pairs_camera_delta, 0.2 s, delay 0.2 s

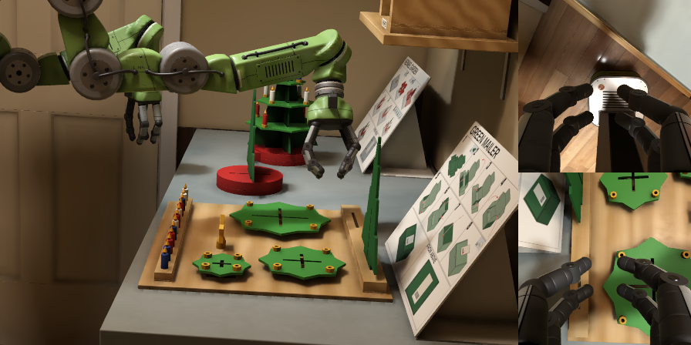R 145 -5 1735, 0 98 -21, -100 0 -2, 28, tips 18 -22 146, 18 22 146, -18 22 146, -18 -22 147. L -289 -89 2137, -6 96 26, 53 25 -81, 26, tips 18 21 146, 18 -21 147, -18 -21 147, -18 21 147. Base. Camera 578, 6 -96 -26

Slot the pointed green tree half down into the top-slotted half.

R: position x=+46 y=+41 z=-75 rotation rx=-18.6 ry=+0.0 rz=+1.5 grip=+1 thumb thumb_x=+0 thumb_y=+1 thumb_z=+0 index index_x=+0 index_y=+0 index_z=+0 middle middle_x=+0 middle_y=+0 middle_z=+0 ring ring_x=+0 ring_y=+0 ring_z=+0 | L: position x=+0 y=+0 z=+0 grip=+1 thumb thumb_x=+0 thumb_y=-1 thumb_z=+0 index index_x=+0 index_y=+0 index_z=+0 middle middle_x=+0 middle_y=+0 middle_z=+0 ring ring_x=+0 ring_y=+0 ring_z=+0 | base forward=+0 left=+0 turn_left=+0.0
